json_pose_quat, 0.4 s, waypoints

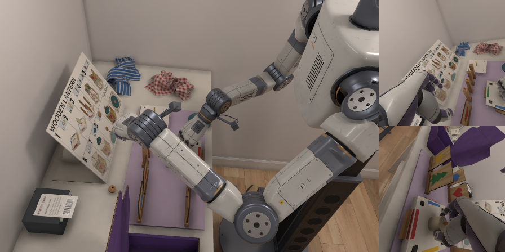R 445 -52 63, 33 -16 -93, 46 89 1, 20, tips 15 23 124, 15 70 125, 6 45 63, -10 43 56, -22 42 51. L 598 103 271, -8 -21 -97, -71 70 -9, 36, tips 15 -12 124, 15 -82 125, 7 -43 74, -9 -40 66, -22 -39 59. Base. Camera 476 733 997, -3 -69 -72, -100 -4 8
{"right": {"position": [0.445, -0.052, 0.063], "rotation": [0.181, 0.235, 0.954, -0.037], "gripper": 0.020, "thumb": [0.015, 0.023, 0.124], "index": [0.015, 0.070, 0.125], "middle": [0.006, 0.045, 0.063], "ring": [-0.010, 0.043, 0.056], "little": [-0.022, 0.042, 0.051]}, "left": {"position": [0.598, 0.103, 0.271], "rotation": [0.076, 0.380, -0.918, 0.083], "gripper": 0.036, "thumb": [0.015, -0.012, 0.124], "index": [0.015, -0.082, 0.125], "middle": [0.007, -0.043, 0.074], "ring": [-0.009, -0.040, 0.066], "little": [-0.022, -0.039, 0.059]}, "base": [0.000, 0.000, 0.000]}

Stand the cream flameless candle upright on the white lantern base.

{"right": {"position": [0.444, -0.052, 0.062], "rotation": [0.180, 0.236, 0.954, -0.034], "gripper": 0.031, "thumb": [0.015, 0.013, 0.124], "index": [0.015, 0.079, 0.126], "middle": [0.006, 0.044, 0.065], "ring": [-0.010, 0.042, 0.057], "little": [-0.021, 0.041, 0.051]}, "left": {"position": [0.598, 0.102, 0.271], "rotation": [0.074, 0.378, -0.919, 0.079], "index": [0.015, -0.081, 0.125], "ring": [-0.009, -0.040, 0.065], "little": [-0.021, -0.038, 0.059]}}
